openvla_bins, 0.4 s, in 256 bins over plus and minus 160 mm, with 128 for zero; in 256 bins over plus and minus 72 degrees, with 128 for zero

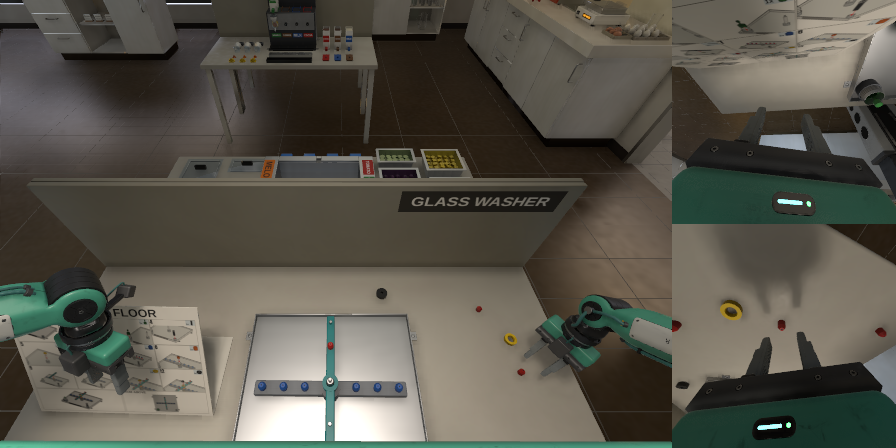R 502 344 765, -30 75 59, 50 65 -58, 38. L -427 294 578, -10 87 48, 95 23 -21, 53. Base. Head 0 48. Camera 867, 0 -67 -75

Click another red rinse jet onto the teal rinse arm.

126 130 130 128 128 128 87 128 128 128 128 128 128 123 128 128 128 128 128
